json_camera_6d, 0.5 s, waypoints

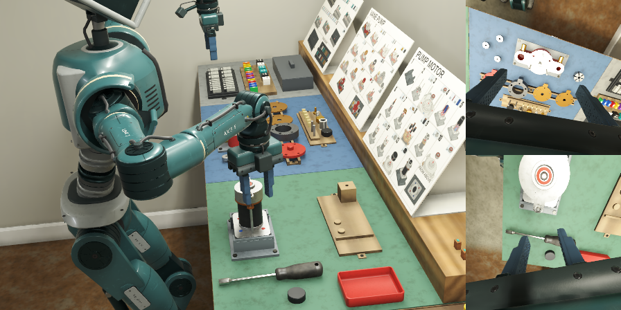R 55 87 1321, 8 89 45, 88 -28 40, 45. L -67 -325 1868, 8 89 45, -15 -43 89, 110. Base. Camera 845, -8 -89 -45
{"right": {"position": [0.055, 0.087, 1.321], "rotation": [-0.476, -0.361, 0.802, 0.876, -0.278, 0.395], "gripper": 0.045}, "left": {"position": [-0.067, -0.325, 1.868], "rotation": [-0.985, 0.138, -0.104, -0.155, -0.433, 0.888], "gripper": 0.110}, "base": [0.000, 0.000, 0.000]}

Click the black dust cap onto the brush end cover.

{"right": {"position": [0.128, 0.254, 1.247], "rotation": [-0.552, -0.334, 0.764, 0.830, -0.305, 0.466], "gripper": 0.050}, "left": {"position": [-0.067, -0.325, 1.868], "rotation": [-0.985, 0.138, -0.104, -0.154, -0.434, 0.888], "gripper": 0.110}, "base": [0.000, 0.000, 0.000]}
